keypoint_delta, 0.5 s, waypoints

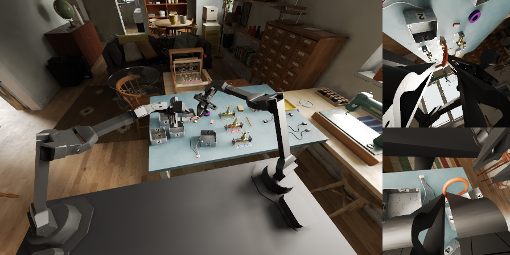R 43 530 589, -46 67 -58, -82 -57 -1, 4. L -17 489 554, 77 53 35, 1 -57 82, 36. Camera 727, 0 73 69, 100 0 0

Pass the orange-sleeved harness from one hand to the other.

R500500500496497500504503500 L506506505500505490502492505
